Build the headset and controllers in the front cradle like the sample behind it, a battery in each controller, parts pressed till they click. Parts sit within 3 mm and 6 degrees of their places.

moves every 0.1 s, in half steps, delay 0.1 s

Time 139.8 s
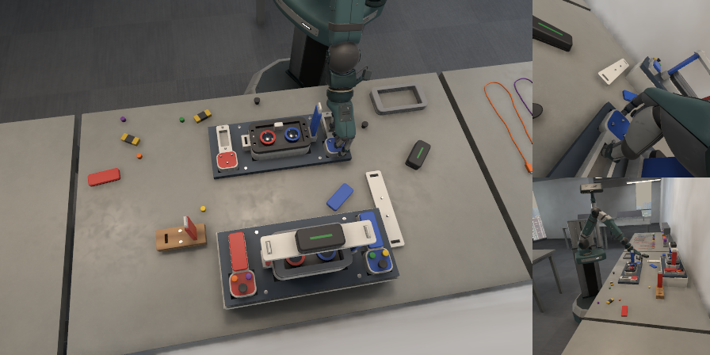C567 R555699361493600498519500402042t515508624i514585625m506545563e544582449

hold
Rt500511500i501489500
R498502499t501500500i500500501
Rt500498500i500502500
R500498500t500496500i500504500
R500480500t500490500i500510500m500499503
R503460503t500480498i501519498m500499506
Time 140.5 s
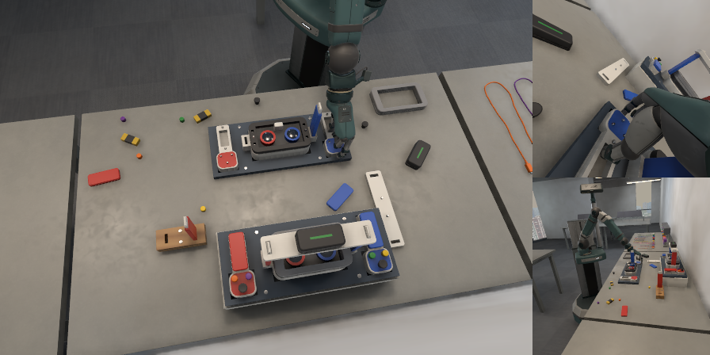C567 R555699361493600498519500402047t515505624i514589625m506545563e544581450

R526454521500502494500t500484498i501515498m500500506
R552460543499504487500t500491498m500500506
R578474564499504482500m500500505
R596490578500504478500
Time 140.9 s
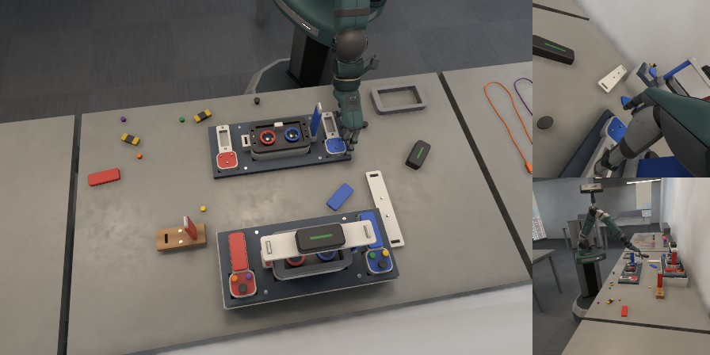C567 R563690367499600498517498401072t515488623i515606624m506544571e546576460

R603502585503504477500m500500502
R605506586504502476500m500500501
R608510585504500476500
R610514586505498476500
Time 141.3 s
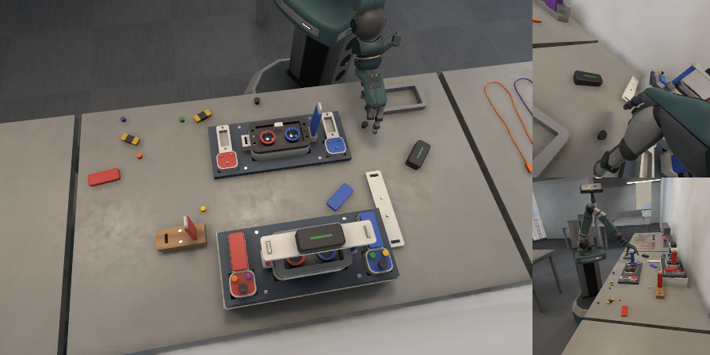C567 R584690384515599499514496401072t515487623i515606623m506544574e550573468

R603518581507498477500
R592520572508498480500
R572524557507498483500
R552522541505498489500
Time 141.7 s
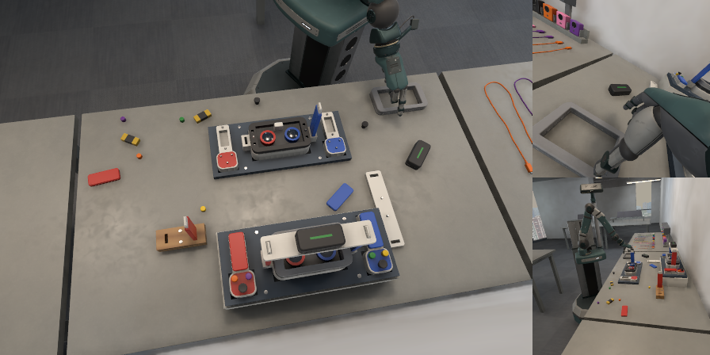C567 R603694400529596503515498401072t515487623i515606623m506544574e555573470

R531514524
hold
R505502504501500498500
hold
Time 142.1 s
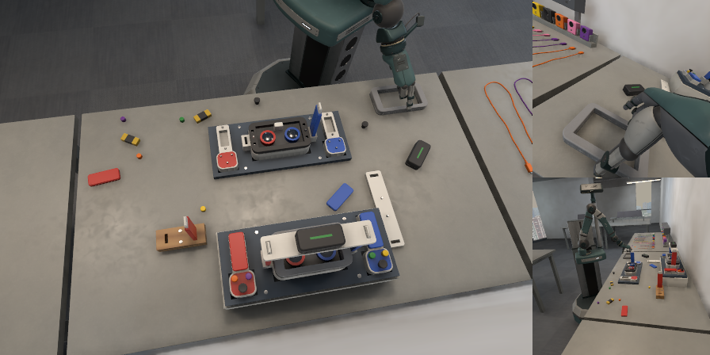C567 R609696404533594505516499401072t515487623i515606623m506544574e557574469

hold
hold
R499514497
R499528497499500502500
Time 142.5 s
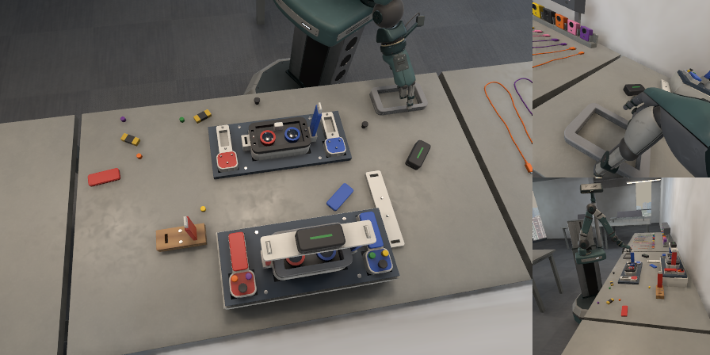C567 R609697404533594505516499401072t515487623i515606623m506544574e558574468

R499530497
R498524499
R498514499500500500500
hold
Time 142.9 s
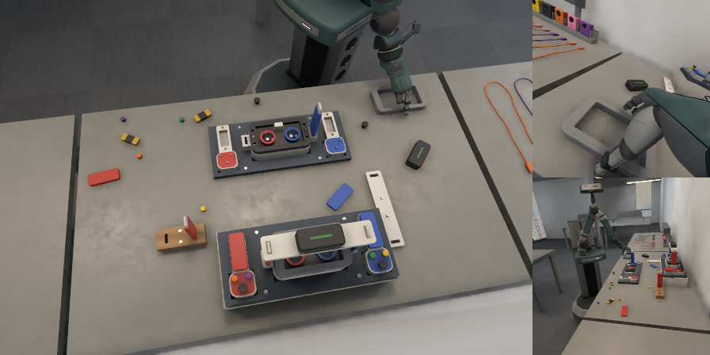C567 R609703403533594505516499401072t515487623i515606623m506544574e561577464

hold
hold
Rt500507502i500494502
R500502500t500511502i500489502
hold
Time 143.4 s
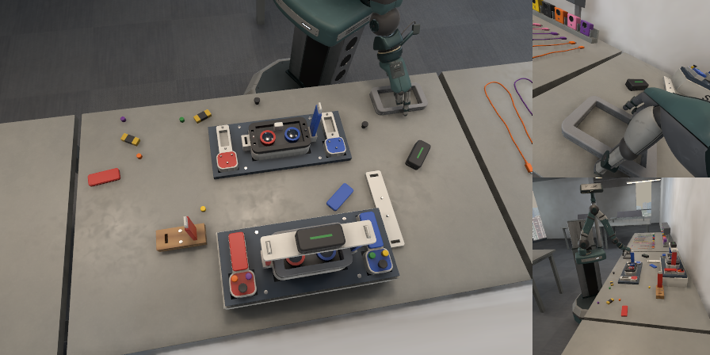C567 R608703403533594505516499401062t515494624i515599625m506544574e561577464

Rt500507500i500494500
Rt500504501i500497501
Rt500508502i500492502m500500498
Rt500511502i500488503m500500497
Rm500500497
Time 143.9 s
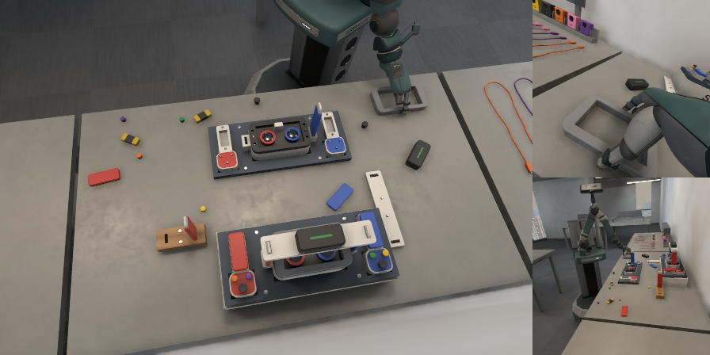C567 R609703403533594505516499401061t515495624i515598625m506544573e561577464

Rt500512502i500488502m500500497
Rm500500497
Rt500511501i500490501m500500497
R502500501500494506500t500509501i500493501m500500497
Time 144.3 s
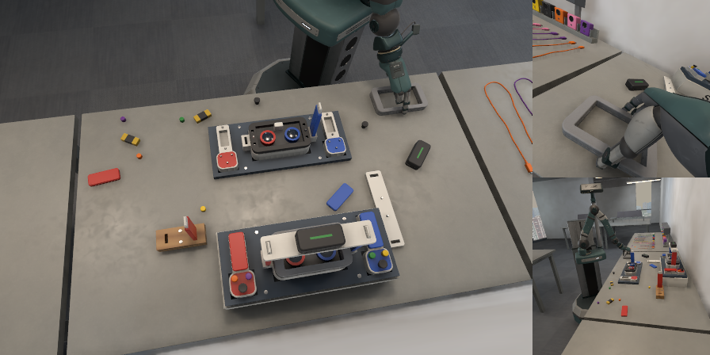C567 R608703403533594505516499401061t515495624i515598626m506544568e561577464

R502500501497486512500t500507501i500494501m500500497
R504498502495478517500t500505501i500495501
R504498502494474519500i500495501
R504498500494472521500t499504501i500496501m500500501
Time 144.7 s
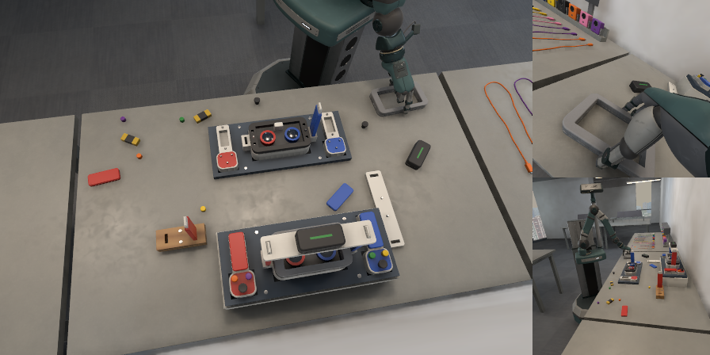C567 R609703404521598506530499405061t516495624i515598625m506544566e561577464

R504498500492470520500m500500502
R504498502490470520500i501497501m500500503
R504500502490470520500t499504501m500500503
R504500502488470519500
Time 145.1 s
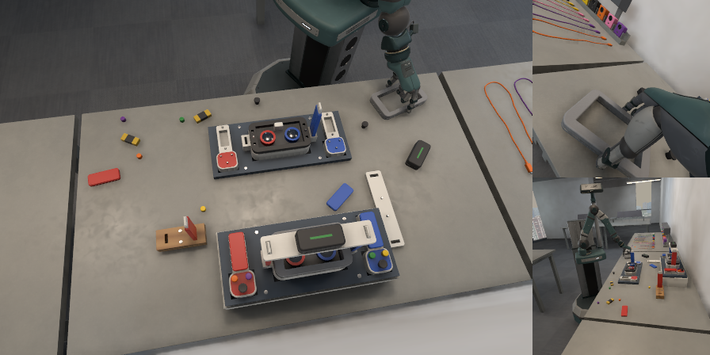C567 R609703403506600502550499413062t515495624i515599625m506544568e561577465

R504500502489470517500t500503500
R505500504487470516500m500500501
R505500504487470516500
R503500503485470515500
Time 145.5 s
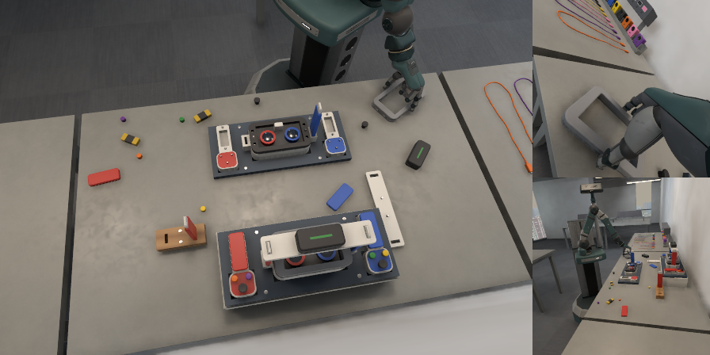C567 R609703403492599491570499429062t515494624i516599625m506544570e562577465

R503500503485470515500m500500501
R502502505483470515500
R500502504484472513500
R500502504485478511500
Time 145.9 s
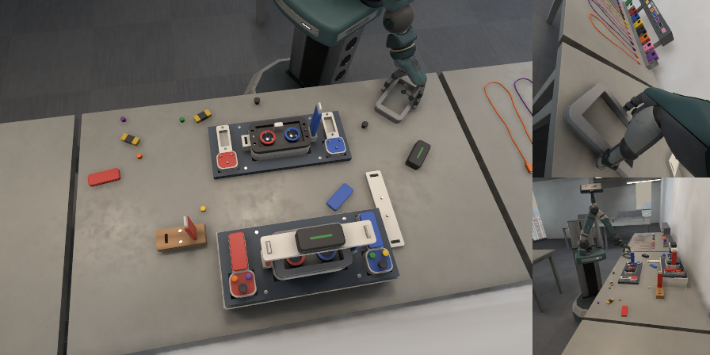C567 R609703404486596477583499445062t515494624i515599625m506544571e562577466

R501500503488482508500
R501500503491490505500
R501500503497496501500
hold
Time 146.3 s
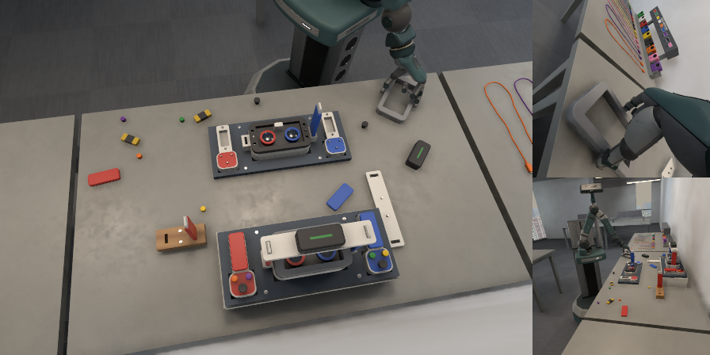C567 R609703404485595471587499451062t515494624i516599625m506544571e563577466

R500500500
R498498499t500505501i500495501
R496484498t500510502i500490502m500500499
R494466498500502500500t500516502i500484502m500500497
R485444494500504500500t500518502i500482502
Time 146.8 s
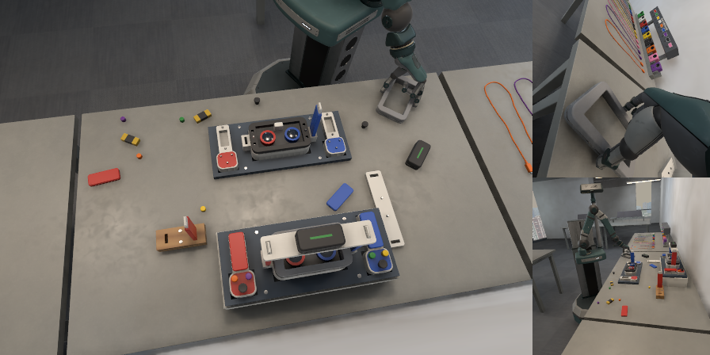C567 R609701404485595472587499450061t515495624i516598626m506544570e561575468

R472426489500508500500t500518502m500500497
R454412479500512500500m500500497
R436406472500518500500
R420410463500524500500m500500497
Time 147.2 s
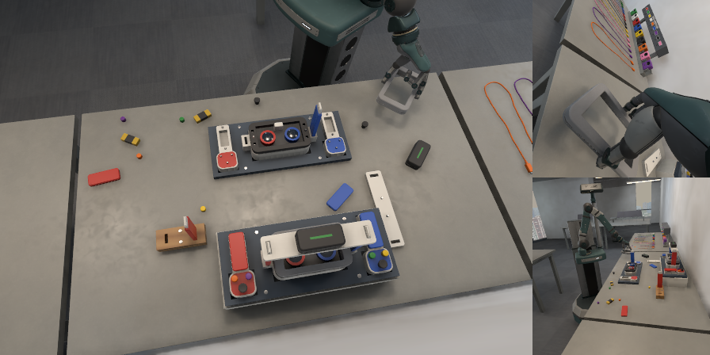C567 R600682400483595473582499443060t515495624i515597626m506544566e550570481

R409418458502526501500
R400428455502528501500
R394438452500530500500m500501498
R387446448500532500500
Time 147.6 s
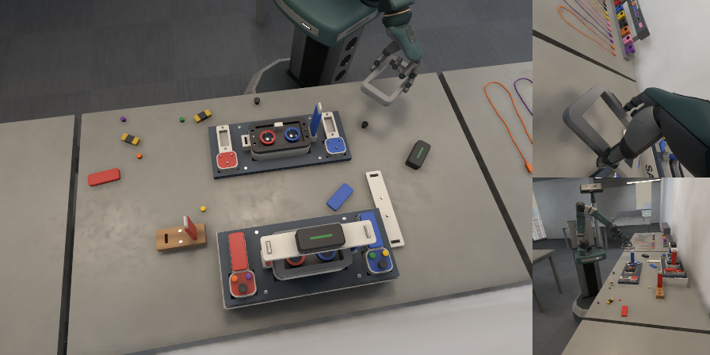C567 R581667392479595478569499428060t515495624i515597626m506544564e542568491

R386452447500532500500
R381458447500532500500
R379462448500532500500
R376470445500532500500
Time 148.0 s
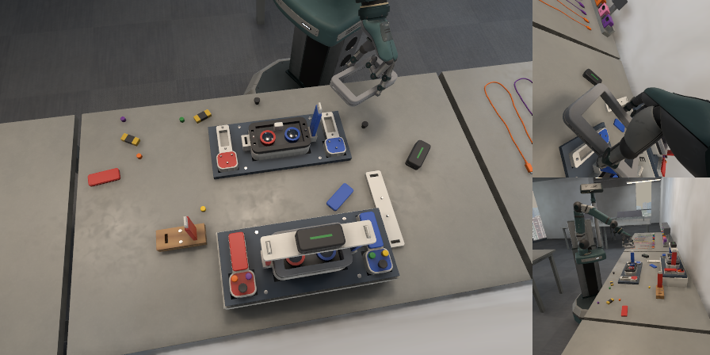C567 R561658383475595483553499415061t515495624i515597626m506545562e541568492

R376476445500532500500
R373482446500532500500
R373488446500530500500
R373500446500528500500
